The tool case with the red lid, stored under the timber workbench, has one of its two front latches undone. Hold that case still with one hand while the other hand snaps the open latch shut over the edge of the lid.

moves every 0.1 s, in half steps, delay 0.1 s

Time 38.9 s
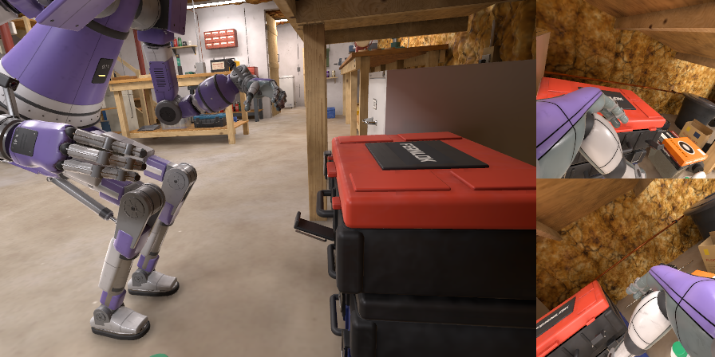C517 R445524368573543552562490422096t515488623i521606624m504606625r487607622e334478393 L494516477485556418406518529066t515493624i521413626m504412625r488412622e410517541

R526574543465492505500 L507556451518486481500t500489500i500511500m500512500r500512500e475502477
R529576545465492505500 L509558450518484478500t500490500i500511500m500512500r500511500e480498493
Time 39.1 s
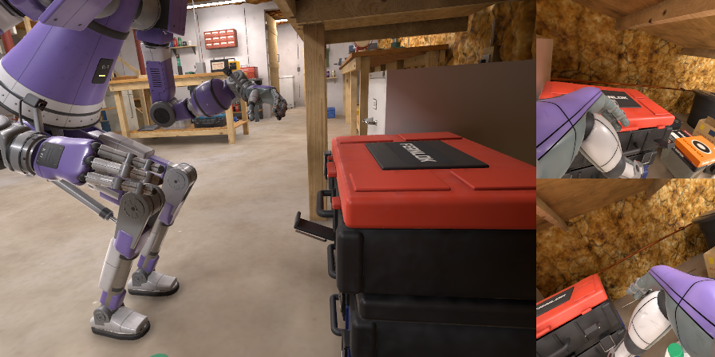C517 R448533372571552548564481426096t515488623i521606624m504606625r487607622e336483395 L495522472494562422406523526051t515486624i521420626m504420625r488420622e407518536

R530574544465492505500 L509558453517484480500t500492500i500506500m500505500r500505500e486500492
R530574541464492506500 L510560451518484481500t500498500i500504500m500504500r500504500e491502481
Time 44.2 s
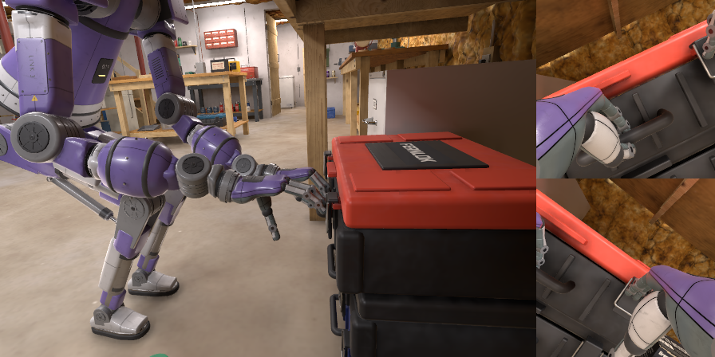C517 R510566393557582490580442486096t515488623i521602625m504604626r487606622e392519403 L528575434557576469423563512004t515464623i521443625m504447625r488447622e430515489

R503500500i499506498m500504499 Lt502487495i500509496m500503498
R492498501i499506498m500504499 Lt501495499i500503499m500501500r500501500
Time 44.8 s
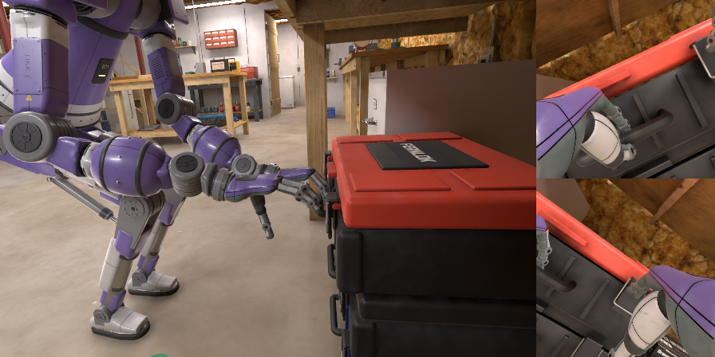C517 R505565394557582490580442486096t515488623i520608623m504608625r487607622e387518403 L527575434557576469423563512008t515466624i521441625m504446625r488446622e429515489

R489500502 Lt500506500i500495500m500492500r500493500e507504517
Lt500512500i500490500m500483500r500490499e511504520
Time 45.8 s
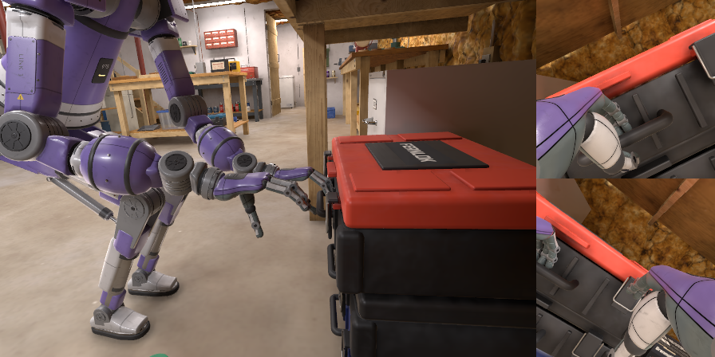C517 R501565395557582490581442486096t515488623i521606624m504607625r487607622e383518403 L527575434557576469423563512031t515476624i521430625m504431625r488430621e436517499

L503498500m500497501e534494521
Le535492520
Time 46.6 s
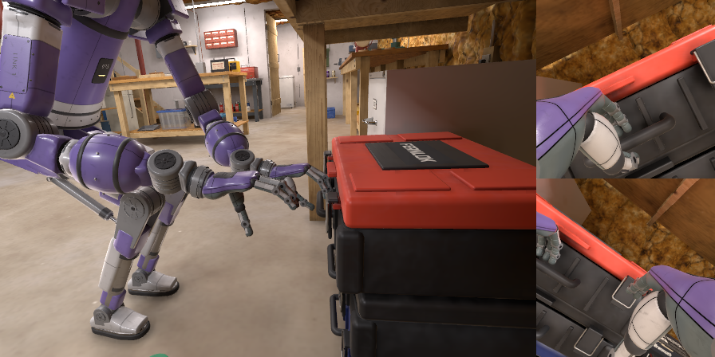C517 R494564396557582490581443486096t515488623i521606624m504607625r487607622e376516404 L524572436557576469423563512032t515477624i521430625m504428626r487429621e443516511

R448492507 L426460521t500501500i500499500m500501500r501500500e446514560
R451492507 L419464524t500507500i500493500m500494500r500494500e444510556
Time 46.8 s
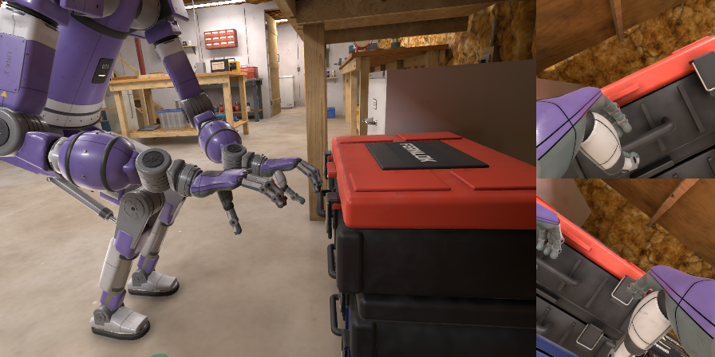C517 R488563397557582490581443486096t515488623i521606624m504607625r487607622e371515406 L518568438557576469423563512032t515476624i521430625m504429626r487429621e438518517

R455492508 L422470521t500512500i500488500m500488500r500488500e448504546
R464494506 L435478515t500513500i500487500m500488500r500488500e459502534
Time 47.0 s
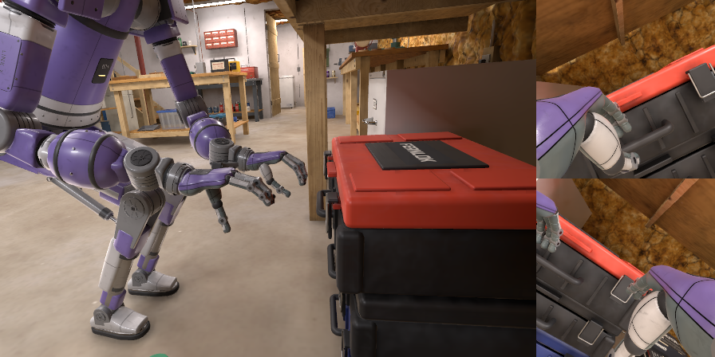C517 R483562397557582490581443486096t515488623i521606624m504607625r487607622e366513408 L509563441557576469423563512035t515478624i521428625m504428626r488428621e432519524

R473496503 L450484511t500508500i500492500r500492500
R485498504 L471492506
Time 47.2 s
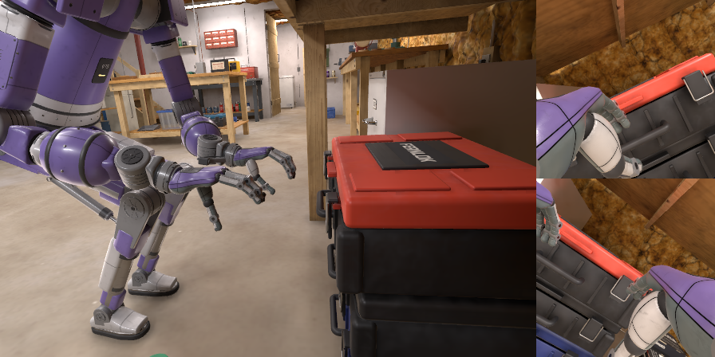C517 R479561398557582490581443486096t515488623i521606624m504607625r487607622e362511410 L501561443557576469423563512053t515487624i521419625m504419626r488419621e427519528

hold
hold
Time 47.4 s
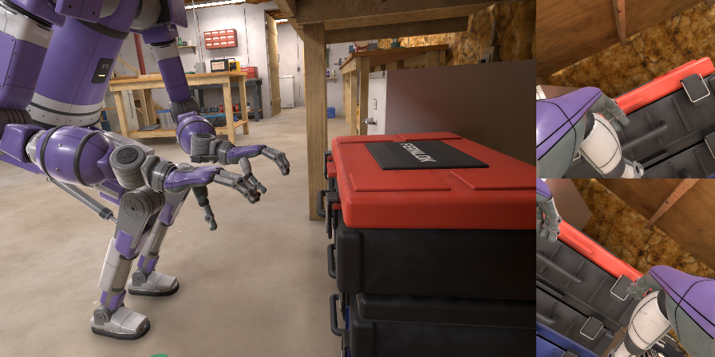C517 R477561399557582490581442486096t515488623i521606624m504607625r487607622e360511411 L498560443557576469423563512059t515490624i521416625m504416626r487415621e425519529

L500500500
hold
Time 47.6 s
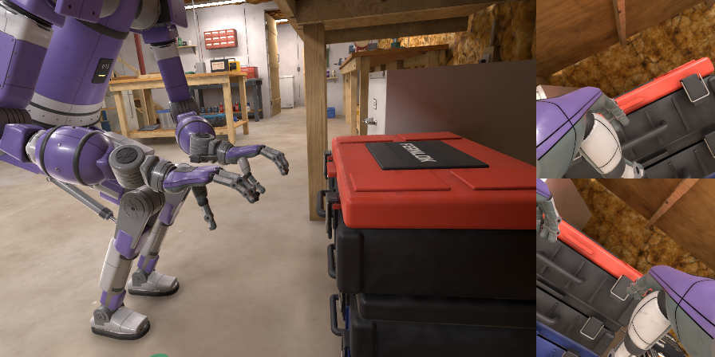C517 R477561399557582490581442486096t515488623i521606624m504607625r487607622e360511411 L497560443557576469423563512059t515491624i521416625m504416626r487415621e424519529

hold
hold
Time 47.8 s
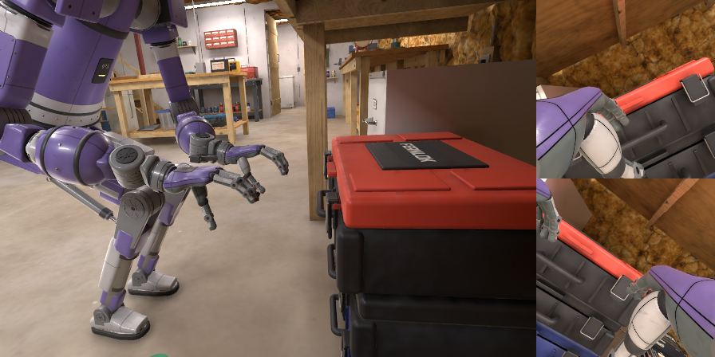C517 R477561399557582490581442486096t515488623i521606624m504607625r487607622e360511411 L497560443557576469423563512060t515491624i521416625m504416626r487415621e424519530

hold
hold
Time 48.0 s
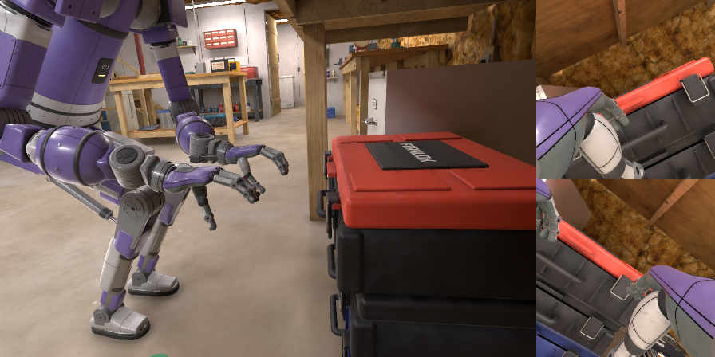C517 R477561399557582490581443486096t515488623i521606624m504607625r487607622e360511411 L497560443557576469423563512060t515491624i521416625m504416626r487415621e424519530

hold
hold
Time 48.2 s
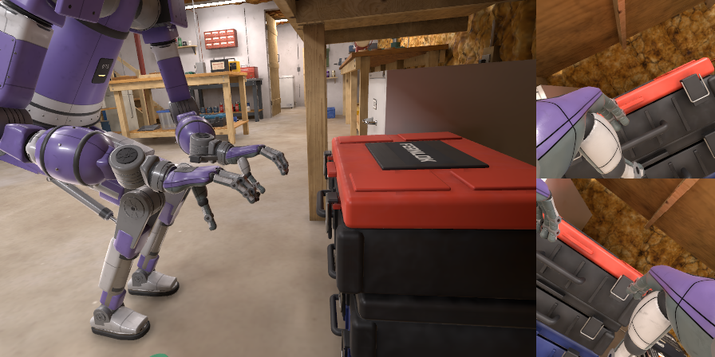C517 R477561399557582490581443486096t515488623i521606624m504607625r487607622e360511411 L497560443557576469423563512060t515491624i521416625m504416626r487415621e424519530

hold
hold
R498500499
hold
R500500500
done
